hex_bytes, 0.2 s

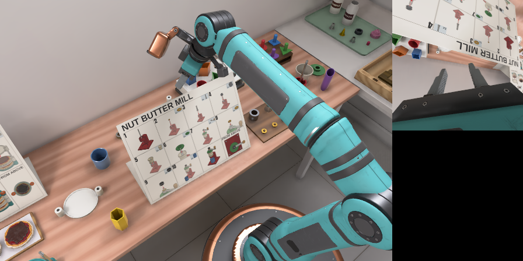R -41 696 731, -39 91 16, -37 1 -93, 52. Base. Camera 1006, 0 80 60, 100 0 0

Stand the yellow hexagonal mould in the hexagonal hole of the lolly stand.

7D0A5D81D7F28047E1881800800800
